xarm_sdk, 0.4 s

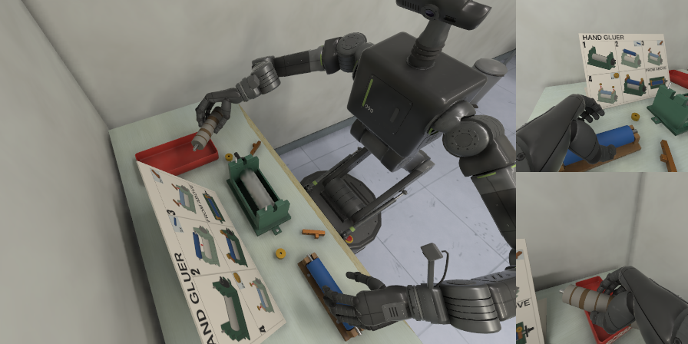R 604 -215 167, 60 29 -75, 66 -70 27, 33, tips 15 20 124, 21 68 125, 4 68 125, -13 65 121, -28 65 109. L 515 329 96, 12 -62 -78, -99 -1 -14, 58, tips 15 -10 124, 21 -84 125, 4 -83 125, -13 -84 121, -28 -86 109. Base. Camera 740 320 681, -30 -49 -82, -87 48 2
right.set_servo_cartesian([603.6, -214.6, 166.6, 160.4, -37.7, 55.8])
right.set_gripper_position(290)
right.move_thumb(15.4, 20.4, 124.2)
right.move_index(21.2, 68.0, 125.2)
right.move_middle(3.6, 68.4, 125.2)
right.move_ring(-12.9, 65.4, 121.5)
right.move_little(-28.1, 65.4, 109.5)
left.set_servo_cartesian([514.5, 328.6, 95.6, -169.9, -37.7, -95.7])
left.set_gripper_position(513)
left.move_thumb(14.8, -10.4, 124.5)
left.move_index(20.6, -83.5, 125.2)
left.move_middle(4.3, -83.2, 125.3)
left.move_ring(-12.8, -84.3, 121.3)
left.move_little(-27.8, -86.5, 109.4)
base.move(0.0, 0.0, 0.0)

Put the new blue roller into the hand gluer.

right.set_servo_cartesian([688.6, -255.8, 117.0, 162.7, -36.9, 32.6])
right.set_gripper_position(162)
right.move_thumb(17.2, 57.3, 111.2)
right.move_index(20.1, 49.1, 119.1)
right.move_middle(4.1, 58.6, 122.0)
right.move_ring(-12.4, 60.8, 120.0)
right.move_little(-28.2, 66.3, 109.5)
left.set_servo_cartesian([515.0, 328.8, 95.1, -170.0, -37.7, -95.6])
left.set_gripper_position(515)
left.move_thumb(15.0, -10.3, 124.5)
left.move_index(20.5, -83.7, 125.2)
left.move_middle(4.3, -82.8, 125.3)
left.move_ring(-12.8, -84.2, 121.3)
left.move_little(-27.8, -86.0, 109.3)
base.move(-0.2, 0.2, 0.0)
